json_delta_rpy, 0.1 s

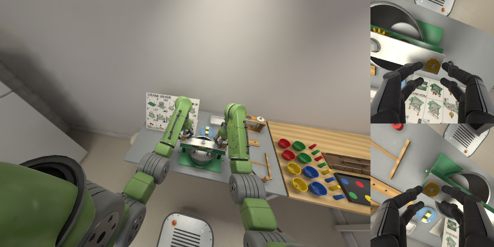R 557 -116 188, 0 0 -100, -57 82 0, 37, tips 19 -27 147, 18 27 147, -18 26 147, -18 -26 147. L 559 129 187, 0 0 -100, -29 96 0, 37, tips 19 26 146, 18 -27 147, -18 -26 146, -18 26 146. Base. Camera 111 17 831, 64 14 -75, 22 -98 0

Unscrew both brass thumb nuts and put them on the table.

{"right": {"position": {"x": 0.7, "y": -3.6, "z": 0.0}, "rotation": {"roll": 0.0, "pitch": 0.0, "yaw": -11.8}}, "left": {"position": {"x": 0.0, "y": -3.2, "z": 0.2}, "rotation": {"roll": 0.0, "pitch": 0.0, "yaw": -11.8}}}
